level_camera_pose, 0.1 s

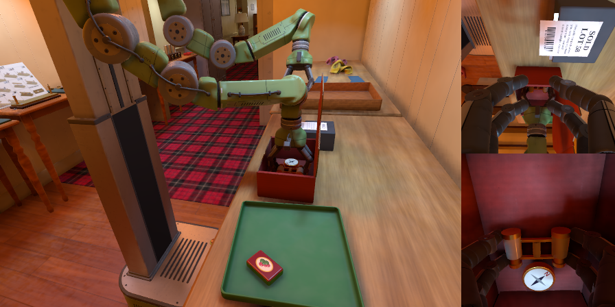R 156 444 694, 0 100 -1, -95 1 30, 81, tips 18 -51 147, 18 46 146, -18 42 146, -18 -46 146. L 224 262 917, -13 90 -42, 96 0 -30, 25, tips 18 21 146, 18 -20 146, -18 -20 146, -18 20 146. Base. Camera 466, -4 47 88, 100 8 0
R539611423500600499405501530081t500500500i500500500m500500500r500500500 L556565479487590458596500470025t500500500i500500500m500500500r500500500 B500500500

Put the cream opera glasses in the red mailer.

Rt500499500i500501500r500499501 L556565479487590458596500470026
